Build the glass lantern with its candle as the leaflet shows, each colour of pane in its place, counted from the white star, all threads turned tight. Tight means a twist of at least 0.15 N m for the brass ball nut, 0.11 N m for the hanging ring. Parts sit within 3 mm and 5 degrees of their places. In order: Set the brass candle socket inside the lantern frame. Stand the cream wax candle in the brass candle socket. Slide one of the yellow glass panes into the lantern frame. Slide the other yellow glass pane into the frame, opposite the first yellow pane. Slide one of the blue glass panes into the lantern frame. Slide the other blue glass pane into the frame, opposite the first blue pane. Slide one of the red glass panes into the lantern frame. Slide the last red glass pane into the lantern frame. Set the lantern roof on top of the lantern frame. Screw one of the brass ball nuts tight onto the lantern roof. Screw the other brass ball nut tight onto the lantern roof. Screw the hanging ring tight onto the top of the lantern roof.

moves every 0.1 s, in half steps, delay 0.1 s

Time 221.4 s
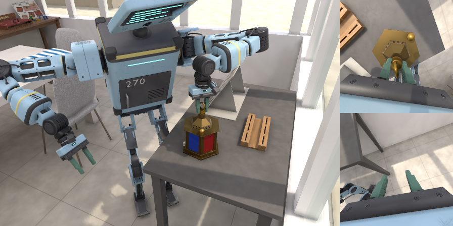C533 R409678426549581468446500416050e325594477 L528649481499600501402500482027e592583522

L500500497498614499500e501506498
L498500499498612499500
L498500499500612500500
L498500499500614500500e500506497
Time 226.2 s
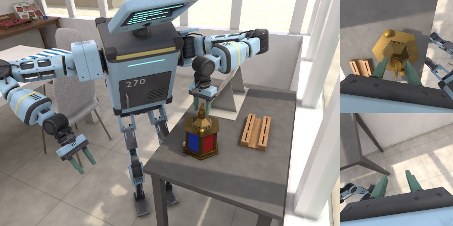C533 R409678426549581468446500416050e325594477 L528650481500600501422499562048e593585521

L500500500500500500468
hold
hold
hold
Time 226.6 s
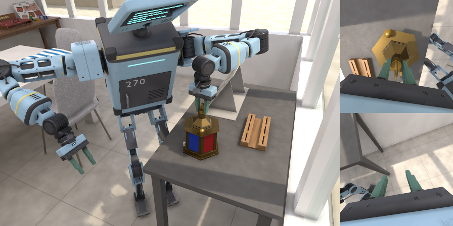C533 R409678426549581468446500416050e325593477 L528650481500600501422499562027e593585521

L500500500500504500500
L500500500500536500500
L500500500500580500500
L500500500500604500500e502502501
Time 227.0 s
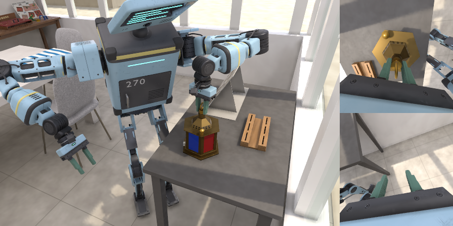C533 R409678426549581468446500416050e325593477 L528650481500600501435499576027e593585521

L500500500500608500500
L500500500500608500500
L500500500500610500500
L500500500500610500500e502502501
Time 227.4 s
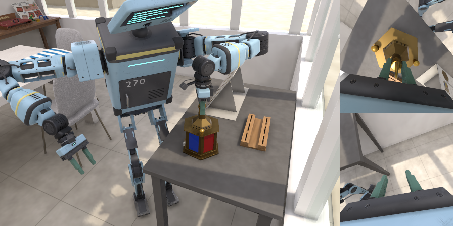C533 R409678426549581468446500416050e325594477 L528650481500600501519499598027e593588521

L500500500500610500500
L500500500500610500500
L501500498500608500500
L501500498500608500500e500500500
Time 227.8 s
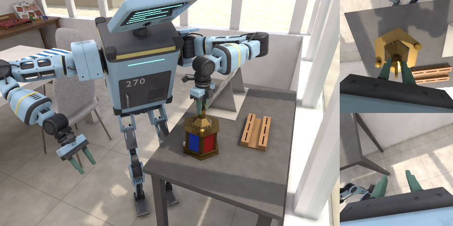C533 R409678426549581468446500416050e325594477 L528650481499600501579500562027e593588522

L500500497500608500500
L498500499500588500500
L498500499500562500500
L498500499500548500500
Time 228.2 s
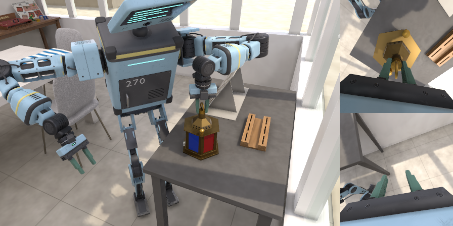C533 R410678426549581468446500416050e325594477 L528650481500600501600500497027e593589521

L498500499500546500500
L498500499500544500500
L498500499499544502500e498498499
L498500499499544502500
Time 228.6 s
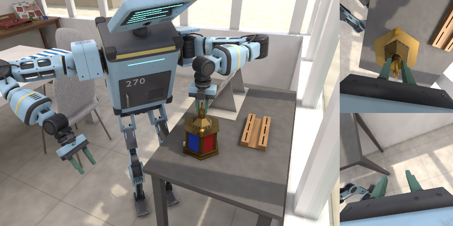C533 R409678426549581468446500416050e325594477 L528650481500600501592501461027e593590521

L500500500500544500500
L500500500498530499500
L500500500500512500500
L500500500500504500500
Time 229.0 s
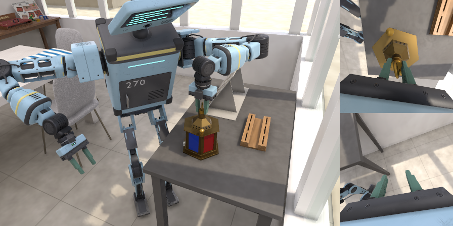C533 R409678426549581468446500416050e325593477 L528650481500600501582501443027e594591521

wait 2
L500502500
L500504500500500500516
hold
L501504498
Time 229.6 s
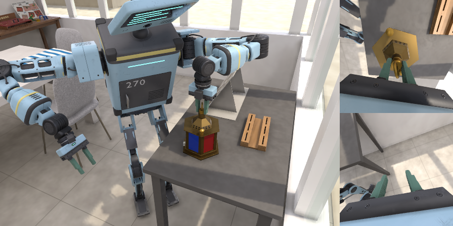C533 R409678426549581468446500416050e325593477 L528650481500600501582501443041e594591521

hold
L500498500
L499478502
L500454500
